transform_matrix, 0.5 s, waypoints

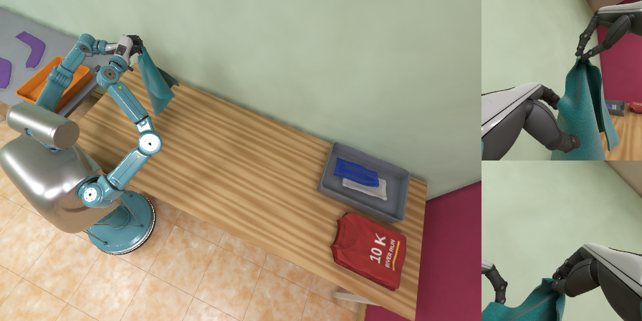R 614 44 567, 77 29 -57, 54 20 82, 0, tips 14 37 125, 22 52 126, 5 51 126. L 611 121 427, 16 -77 -61, -84 22 -50, 69, tips 15 -8 124, 20 -91 125, 4 -93 124. Base. Camera 200 -815 1296, 38 24 -90, 66 -75 8
right matrix: -0.351 0.537 0.768 0.614 0.937 0.204 0.285 0.044 -0.003 0.819 -0.574 0.567; gripper: 0.000; thumb: 0.014 0.037 0.125; index: 0.022 0.052 0.126; middle: 0.005 0.051 0.126
left matrix: -0.524 -0.836 0.162 0.611 -0.595 0.223 -0.772 0.121 0.610 -0.501 -0.614 0.427; gripper: 0.069; thumb: 0.015 -0.008 0.124; index: 0.020 -0.091 0.125; middle: 0.004 -0.093 0.124
base: 0.000 0.000 0.000

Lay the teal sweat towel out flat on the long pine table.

right matrix: -0.351 0.536 0.768 0.613 0.937 0.204 0.285 0.044 -0.004 0.819 -0.574 0.567; thumb: 0.018 0.068 0.111; index: 0.019 0.029 0.115; middle: 0.005 0.041 0.120
left matrix: -0.524 -0.836 0.162 0.611 -0.595 0.223 -0.772 0.120 0.610 -0.501 -0.614 0.427; gripper: 0.064; index: 0.021 -0.086 0.125; middle: 0.004 -0.087 0.125
